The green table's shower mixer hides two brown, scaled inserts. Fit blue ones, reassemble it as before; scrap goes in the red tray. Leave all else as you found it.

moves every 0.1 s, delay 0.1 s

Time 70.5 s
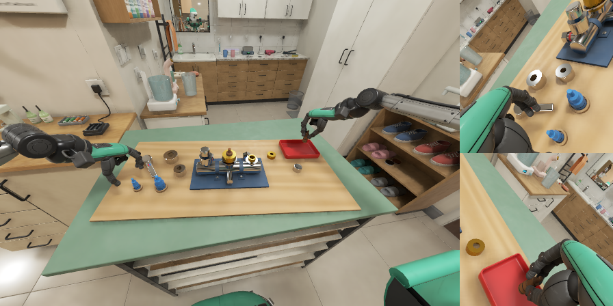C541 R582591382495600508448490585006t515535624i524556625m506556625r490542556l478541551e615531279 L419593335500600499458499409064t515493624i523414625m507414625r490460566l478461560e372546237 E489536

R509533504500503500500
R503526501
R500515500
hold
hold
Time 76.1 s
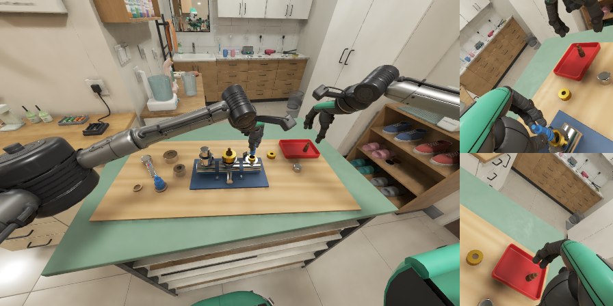C541 R573575366500600500500500600068t515505624i524588625m507588625r490541566l479539560e619530270 L519580354503600508457509410006t516466624i524445625m506446625r490457556l478459551e429547292 E489536

L499501500
hold
hold
L500500500499500499500t500489497i499506498m500503499
L500502501496500498500
L499503501496500498500
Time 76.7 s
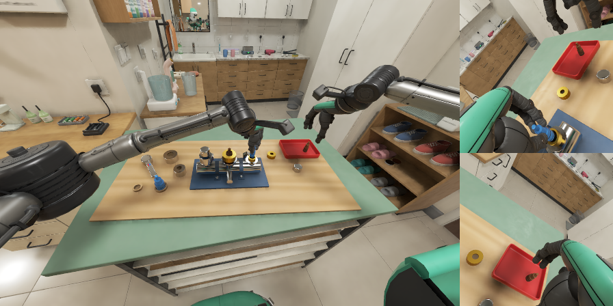C541 R573575366500600500500500600068t515505624i524588625m507588625r490541566l479539560e619530270 L519582354504600508457509410006t516466624i524445625m506446625r490457556l478459551e429548292 E489536

L499504501
L500504500499500500500
L500505500
L500505499
L500505500
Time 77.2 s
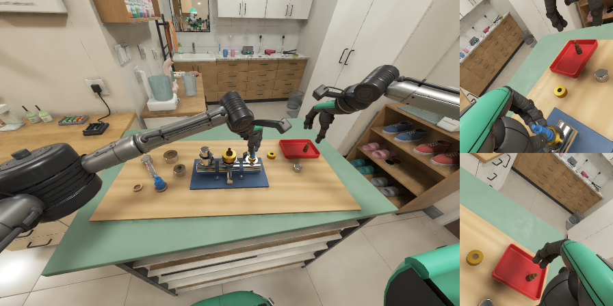C541 R573575366500600500500500600068t515505624i524588625m507588625r490541566l479539560e619530270 L519584354505600504457506410006t515466624i524445625m506446625r490457556l478459551e429549292 E489536

L500505500
L500505500
L500505499
L500505499
L500505500
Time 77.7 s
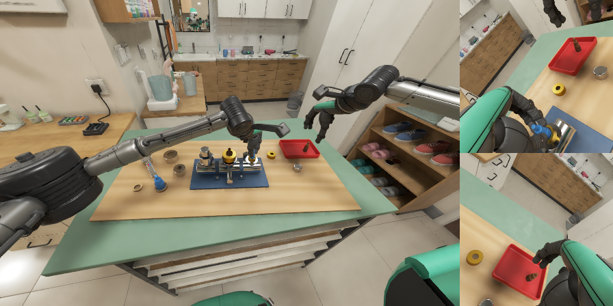C541 R573575366500600500500500600068t515505624i524588625m507588625r490541566l479539560e619530270 L519587354505600504458506410006t515466624i524445625m506446625r490457556l478459551e429551292 E489536

L500505500
L500504500
hold
hold
Lt501495499i499503499m500502500
